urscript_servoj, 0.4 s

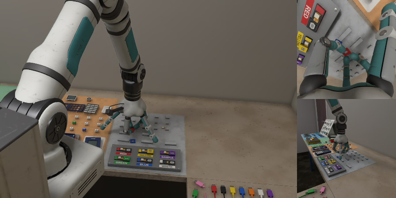R joints -3 45 107 0 28 -5, 564 31 32, 0 0 -100, 99 14 0, 19, tips 0 -17 133, 106 -34 135, 10 14 133, -10 14 133, -106 -34 135. Torso joints 736. Base. Camera -356 -451 822, 77 35 -53, 44 -90 4
servoj([-0.0590, 0.7880, 1.8612, 0.0005, 0.4902, -0.0809])
rq_move(224)
set_thumb([0.000, -0.017, 0.133])
set_index([0.106, -0.034, 0.135])
set_middle([0.010, 0.014, 0.133])
set_ring([-0.010, 0.014, 0.133])
set_little([-0.106, -0.034, 0.135])
set_torso([0.736])
set_base([0.000, 0.000, 0.0000])

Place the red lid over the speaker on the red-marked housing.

servoj([0.0027, 0.6991, 2.1077, 0.0014, 0.3317, -0.3564])
rq_move(229)
set_thumb([0.000, -0.016, 0.132])
set_middle([0.010, 0.013, 0.131])
set_ring([-0.009, 0.012, 0.132])
set_little([-0.108, -0.035, 0.132])
set_base([0.000, 0.000, 0.0001])
